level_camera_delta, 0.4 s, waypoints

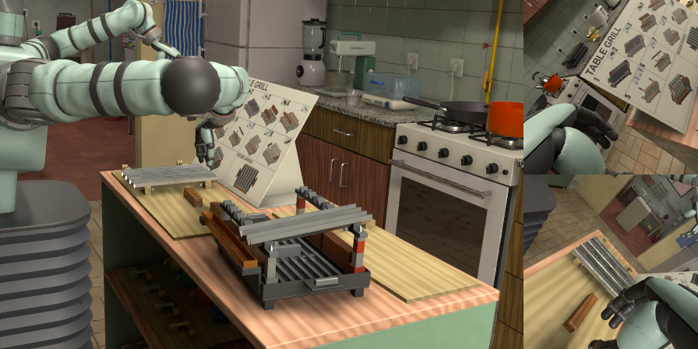R -106 334 1305, 3 100 2, -40 -1 91, 24, tips 12 21 104, 18 58 105, 3 58 105. L -255 223 1798, 0 100 -1, -100 0 -2, 40, tips 13 -13 104, 18 -65 105, 3 -66 105. Base. Camera 1340, 1 27 96, 100 -4 0

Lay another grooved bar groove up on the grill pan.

R429517632499497502499t500500500i500500500m500500500 L500500500500500500501t500500500i500500500m500500500 B500500500
